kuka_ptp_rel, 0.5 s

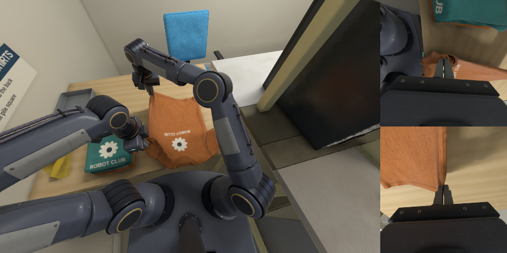R joints -34 64 20 42 -36 83 -135, 552 154 121, 15 6 -99, -7 100 4, 3. L joints -45 -12 -13 129 -20 69 139, 259 155 125, 7 -7 -99, 98 17 6, 3. Torso joints 387. Base. Head -5 58. Camera 41 -4 586, 53 -5 -85, -9 -100 0

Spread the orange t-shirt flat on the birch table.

R: PTP_REL {A1 -0.09, A2 -5.43, A3 -1.35, A4 -3.05, A5 -1.29, A6 0.24, A7 1.42}
R: GRIP(0.0)
L: PTP_REL {A1 -1.74, A2 -0.66, A3 5.22, A4 -10.61, A5 1.68, A6 6.41, A7 0.96}
L: GRIP(0.0)
